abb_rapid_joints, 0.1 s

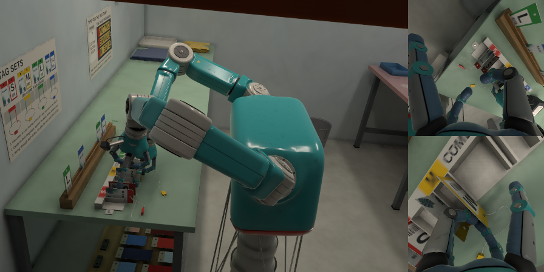R joints 114 38 -107 108 -85 60 89, 445 -86 29, 17 -5 -98, -99 -1 -17, 0, tips 0 -5 110, 76 0 122, 0 6 110, -76 0 122. L joints 130 60 -106 115 -65 58 70, 439 123 186, 20 -17 -96, 98 -1 21, 24, tips 0 18 111, 97 0 108, 0 -19 112, -95 0 110. Torso joints 315. Base. Camera 218 1046 788, 1 -89 -46, -100 -5 8
T_ROB_R: MoveAbsJ [114.1,37.7,-107.5,107.5,-85.1,60.0,88.5], vmax, fine, tool0;
T_ROB_R: g_MoveTo 0.0;
T_ROB_R: Set_thumb [0.0,-5.5,110.4];
T_ROB_R: Set_index [76.2,0.0,121.7];
T_ROB_R: Set_middle [0.0,5.8,110.5];
T_ROB_R: Set_ring [-76.3,0.0,121.8];
T_ROB_L: MoveAbsJ [130.3,59.9,-105.9,114.8,-65.4,58.3,70.0], vmax, fine, tool0;
T_ROB_L: g_MoveTo 23.6;
T_ROB_L: Set_thumb [0.0,18.4,111.1];
T_ROB_L: Set_index [96.5,0.0,108.2];
T_ROB_L: Set_middle [0.0,-18.6,111.6];
T_ROB_L: Set_ring [-94.9,0.0,109.8];
Set_torso [314.7];
Set_base [0.0,0.0,0.0];

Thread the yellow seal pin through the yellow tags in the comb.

T_ROB_R: MoveAbsJ [113.8,37.2,-107.3,106.6,-84.9,60.1,88.0], vmax, fine, tool0;
T_ROB_R: g_MoveTo 0.2;
T_ROB_R: Set_thumb [0.0,3.5,102.4];
T_ROB_R: Set_index [75.5,0.0,121.4];
T_ROB_R: Set_middle [0.0,-7.1,99.4];
T_ROB_R: Set_ring [-74.9,0.0,121.7];
T_ROB_L: g_MoveTo 23.5;
T_ROB_L: Set_thumb [0.0,18.5,111.1];
T_ROB_L: Set_index [95.9,0.0,108.5];
T_ROB_L: Set_middle [0.0,-18.7,111.5];
T_ROB_L: Set_ring [-96.6,0.0,108.6];
